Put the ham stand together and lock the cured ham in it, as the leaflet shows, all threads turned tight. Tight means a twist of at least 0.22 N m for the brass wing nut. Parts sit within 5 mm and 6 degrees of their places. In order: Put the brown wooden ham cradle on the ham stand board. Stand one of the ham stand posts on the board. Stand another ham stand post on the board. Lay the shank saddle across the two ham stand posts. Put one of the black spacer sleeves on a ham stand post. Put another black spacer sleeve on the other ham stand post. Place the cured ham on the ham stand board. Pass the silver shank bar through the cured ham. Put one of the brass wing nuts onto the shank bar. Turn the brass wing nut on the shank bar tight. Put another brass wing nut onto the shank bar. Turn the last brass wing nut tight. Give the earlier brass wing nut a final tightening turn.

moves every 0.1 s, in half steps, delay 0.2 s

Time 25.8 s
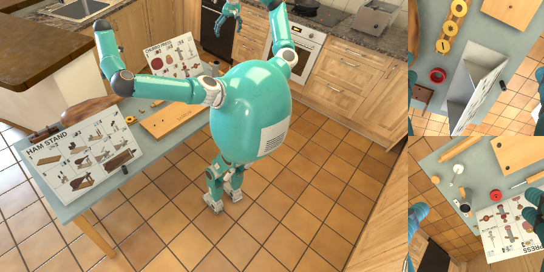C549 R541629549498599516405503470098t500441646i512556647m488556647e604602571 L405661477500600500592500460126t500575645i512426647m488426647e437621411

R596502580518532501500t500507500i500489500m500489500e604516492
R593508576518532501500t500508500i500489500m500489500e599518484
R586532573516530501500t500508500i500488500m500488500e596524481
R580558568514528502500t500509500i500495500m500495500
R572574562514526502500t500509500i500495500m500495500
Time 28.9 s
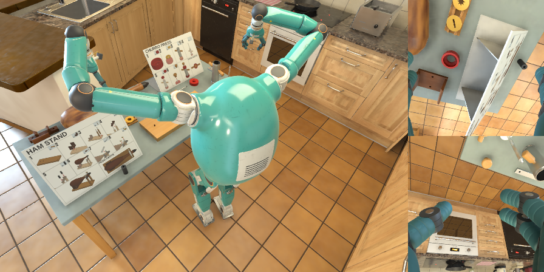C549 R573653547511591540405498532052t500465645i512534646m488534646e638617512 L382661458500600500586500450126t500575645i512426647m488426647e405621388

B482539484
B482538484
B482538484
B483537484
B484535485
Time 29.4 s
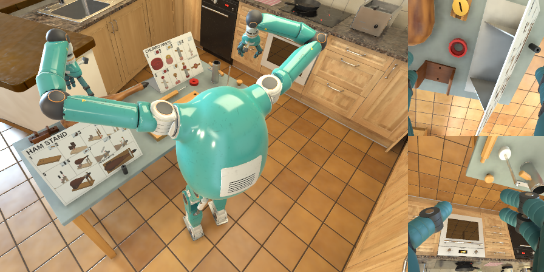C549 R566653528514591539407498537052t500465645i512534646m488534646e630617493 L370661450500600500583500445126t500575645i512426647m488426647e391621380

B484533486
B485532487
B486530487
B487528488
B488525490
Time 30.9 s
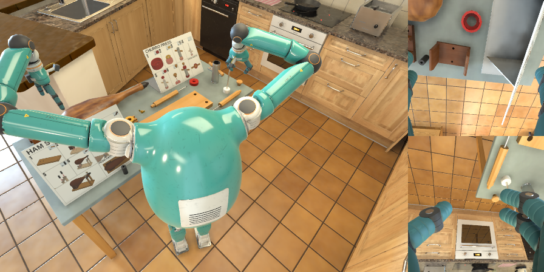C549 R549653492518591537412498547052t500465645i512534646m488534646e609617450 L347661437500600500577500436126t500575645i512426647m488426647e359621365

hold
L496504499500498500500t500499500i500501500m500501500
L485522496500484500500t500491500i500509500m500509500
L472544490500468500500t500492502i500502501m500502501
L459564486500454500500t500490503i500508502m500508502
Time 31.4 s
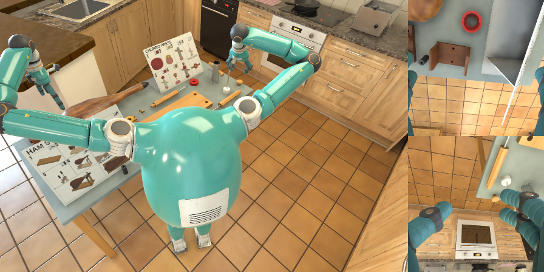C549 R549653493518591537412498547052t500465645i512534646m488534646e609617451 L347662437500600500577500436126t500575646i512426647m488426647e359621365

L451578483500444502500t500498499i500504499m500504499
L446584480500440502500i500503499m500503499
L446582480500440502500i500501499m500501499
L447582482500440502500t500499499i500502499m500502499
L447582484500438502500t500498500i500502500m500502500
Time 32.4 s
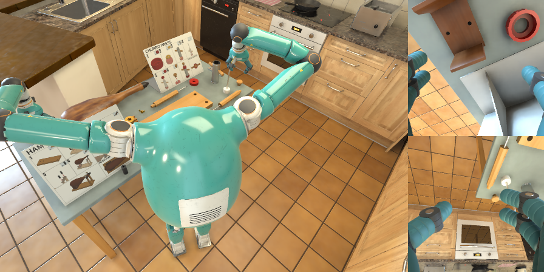C549 R549653493518591537412498547052t500465645i512534646m488534646e609617450 L321702428500600499594501533100t500559647i512441648m488441648e357628364

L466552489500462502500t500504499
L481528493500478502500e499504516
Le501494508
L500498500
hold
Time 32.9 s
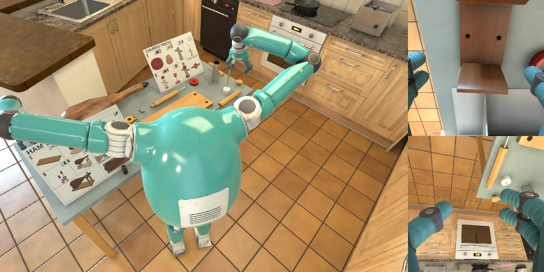C549 R549653493518591537412498547052t500465645i512534646m488534646e609617451 L310719424499600499573501568107t500563646i512439647m488439647e356633371

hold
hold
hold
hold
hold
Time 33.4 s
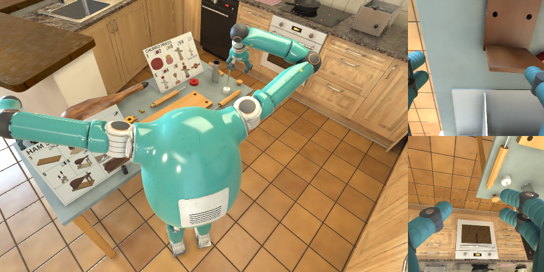C549 R549653493518591537412498547052t500465645i512534646m488534646e609617451 L310719424499600499573501568107t500563646i512439647m488439647e356633371

L512500537507502507500
L522500574514506512500
L528500589516508514500
L525500583516506514500
L516500548511502508500
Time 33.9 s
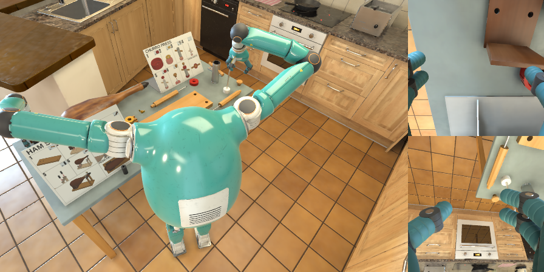C549 R549653493518591537412498547052t500465645i512534646m488534646e609617451 L313719435493600506575501566107t500563646i512439647m488439647e356633373

L505500517
hold
hold
L501516508500502502500
L499536518
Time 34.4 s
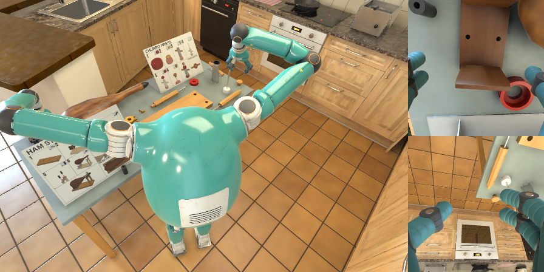C549 R549653493518591537412498547052t500465645i512534646m488534646e609617451 L315719444488599512576501565107t500563646i512439647m488439647e356633375

L496554523500502500500
L496564523500502500500
L495570517
L492570511
L491560507
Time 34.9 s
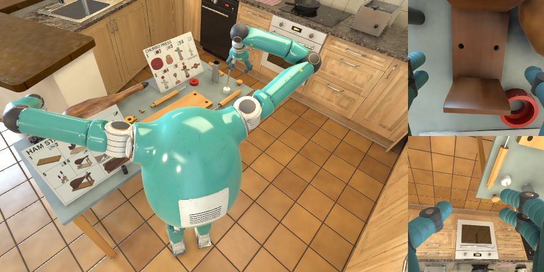C549 R549653493518591537412498547052t500465645i512534646m488534646e609617451 L315729448488598513577501563107t500563646i512439647m488439647e355639382

L493550505
L495534505
L496520503
L498510500
hold
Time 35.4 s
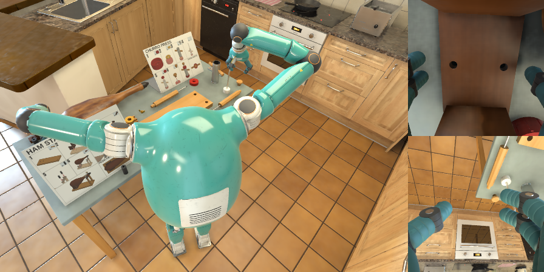C549 R549653493518591537412498547052t500465645i512534646m488534646e609617451 L313745451488598513577501563107t500563646i512439647m488439647e356649389

hold
hold
L502502502
L503506504
L505508503
L502508502498500500500
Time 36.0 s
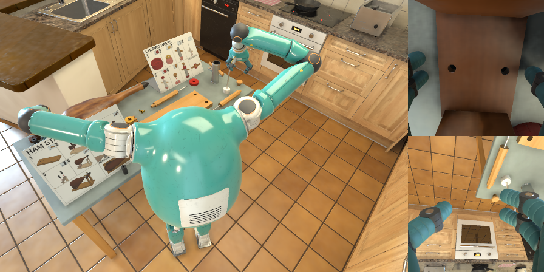C549 R549653493518591537412498547052t500465645i512534646m488534646e609617451 L313746451488598513577501563107t500563646i512439647m488439647e356650390

L500506502
L500504502
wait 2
L500502498t500494500i500504500m500504500
L499502496502500500500
Li500504500
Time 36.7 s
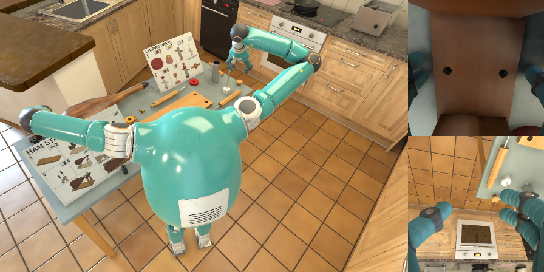C549 R549653493518591537412498547052t500465645i512534646m488534646e609617451 L313748452488598512577502563107t500563646i512439647m488438647e356651391

Li500504500m500505500
L500502500i500504500m500505500
Lt500502500i500504500m500505500
Lt500503500i500504500m500506500
Li500504500m500506501
Li500504500m500506501
L500502502500500500500i500505500m500507501
Li500505500m500506500
Li500505500
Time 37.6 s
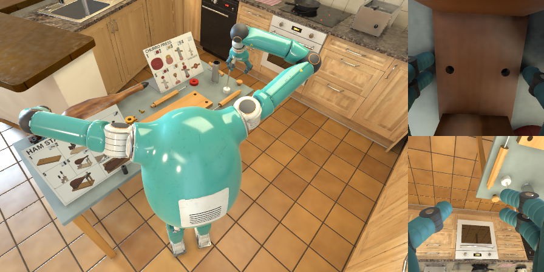C549 R549653493518591537412498547052t500465645i512534646m488534646e609617451 L313747451487598512577502563097t500561646i512449647m488445646e356651390

Li500499500m500506500
Lm500506501
Lm500506501
Lm500506501
hold
L502502502
Lm500505500
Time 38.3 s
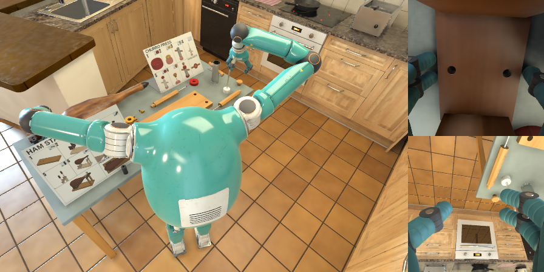C549 R549653493518591537412498547052t500465645i512534646m488534646e609617451 L313747451487598512577502563094t500561646i512450647m488449646e356651390

Lm500505500
Lm500505500
Lm500506500
Lt500491500i500503500m500504500
Lt500484500i500508500m500508500
Lt500479500i500512500m500513500
Li500512500m500514500
Lt500493500i500506500m500507500
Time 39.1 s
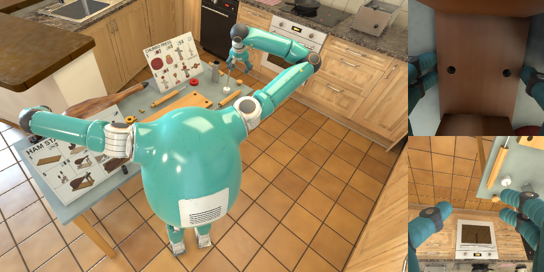C549 R549653493518591537412498547052t500465645i512534646m488534646e609617451 L313747451487598512577502563087t500555646i512451647m488451646e356651390

Lt500501500i500499500m500499500
Lt500503500i500498500m500498500
Lt500504500i500497500m500497500
Lt500505500i500496500m500496500
Lt500508500i500490500m500488500
Li500490500m500485500
Lt500503500i500492500m500485500
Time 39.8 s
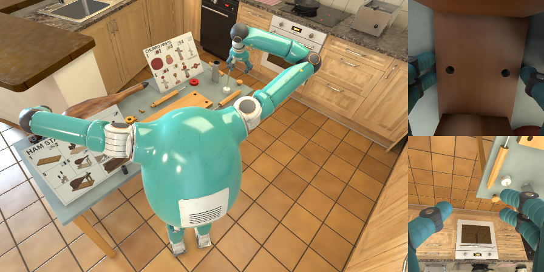C549 R549653493518591537412498547052t500465645i512534646m488534646e609617451 L313747451487598512577502563094t500559646i512448647m488449646e356651390

hold
Lm500498500
Lm500504500
hold
Lt500499500m500504500
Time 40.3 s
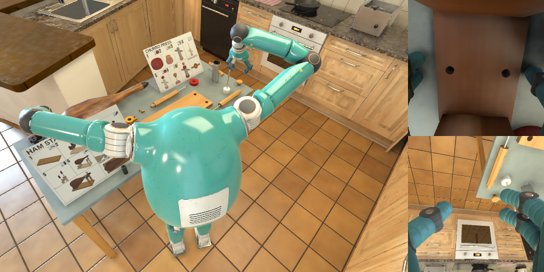C549 R549653493518591537412498547052t500465645i512534646m488534646e609617451 L313748451488598513578502563111t500564645i512438647m488433646e356651390

hold
hold
L500470500t500499500
L502436500t500499500
L509406494
L516396487500500498500
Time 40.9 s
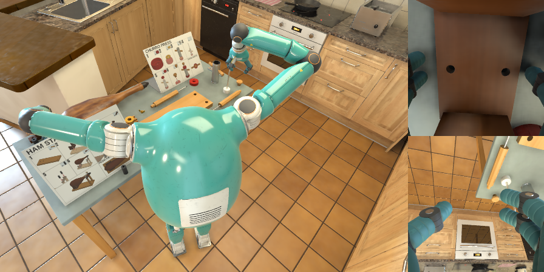C549 R549653493518591537412498547052t500465645i512534646m488534646e609617451 L313743451487598513577502563107t500563645i512438647m488438646e356646388

L518404483t500501500
L516428485
L507462493
L502488498
hold
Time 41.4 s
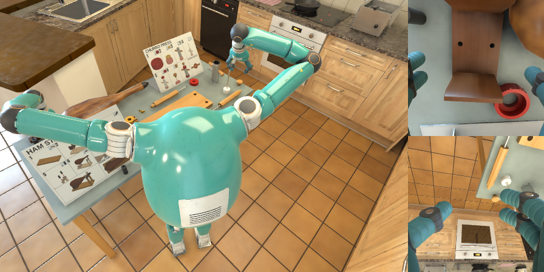C549 R549653493518591537412498547052t500465645i512534646m488534646e609617451 L317719448488598513577501563108t500563645i512438647m488438646e356635377

hold
L497518505
L493538507
L491556507
L489564508
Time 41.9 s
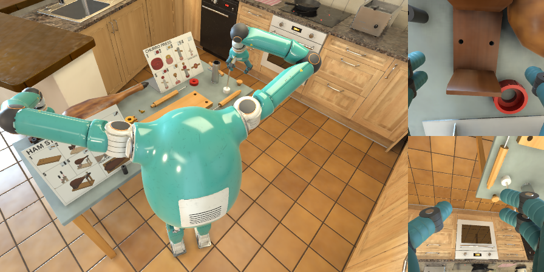C549 R549653493518591537412498547052t500465645i512534646m488534646e609617451 L317720448488598513577501563108t500563645i512438647m488438646e356635378

L491570507
L491568509e503534534
L493558507
L493544505
L494530503
